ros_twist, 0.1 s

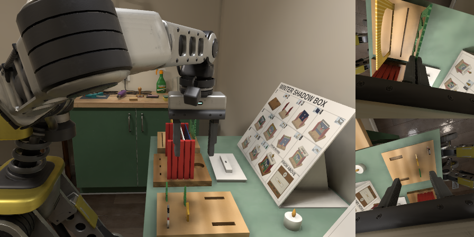R 372 -224 189, 0 0 -100, -100 7 0, 60. L 465 231 153, 0 0 -100, 100 -7 0, 2. Base. Camera 260 -723 409, 14 95 -29, 99 -14 2

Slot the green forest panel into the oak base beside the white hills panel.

right_twist: {linear: {x: 0.000, y: 0.000, z: 0.000}, angular: {x: 0.00, y: 0.00, z: 0.00}}
right_gripper: {position: 0.060}
left_twist: {linear: {x: -0.006, y: -0.015, z: 0.234}, angular: {x: 0.00, y: 0.00, z: 0.00}}
left_gripper: {position: 0.000}
cmd_vel: {linear: {x: 0.000, y: 0.000}, angular: {z: 0.00}}
